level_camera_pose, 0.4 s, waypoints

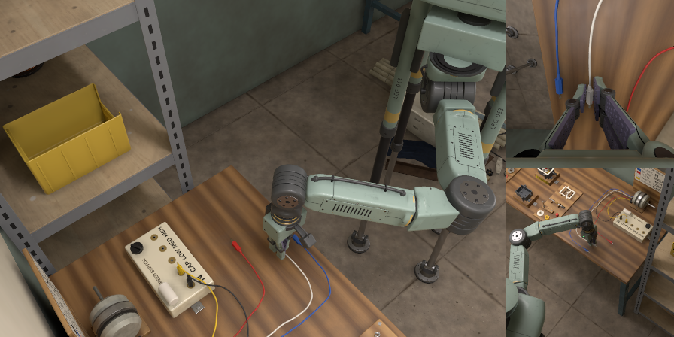R 26 1014 605, -6 100 5, -76 -1 -65, 11. Camera 1042, -3 77 64, 100 4 0
R506754401494600505424499435011

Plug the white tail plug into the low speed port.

R504746401493599485416486448000
